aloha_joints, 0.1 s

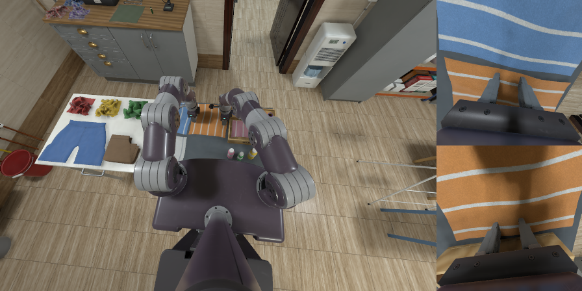R joints -24 83 13 46 -1 38 114, 522 13 834, 0 -1 -100, 100 1 0, 40. L joints 4 74 21 58 -1 28 -93, 527 220 834, 0 1 -100, 100 0 0, 40. Torso joints 861. Base. Camera -1 6 1711, 36 3 -93, 9 -100 0
[0.063, 1.287, 0.362, 1.007, -0.012, 0.481, -1.620, 0.42, -0.415, 1.447, 0.234, 0.809, -0.012, 0.656, 1.985, 0.42, 0.861, 0.000, 0.000, 0.000]

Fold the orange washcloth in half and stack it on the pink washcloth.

[0.062, 1.295, 0.359, 0.999, -0.013, 0.485, -1.619, 0.42, -0.415, 1.462, 0.227, 0.795, -0.010, 0.662, 1.983, 0.42, 0.861, 0.000, 0.000, 0.000]
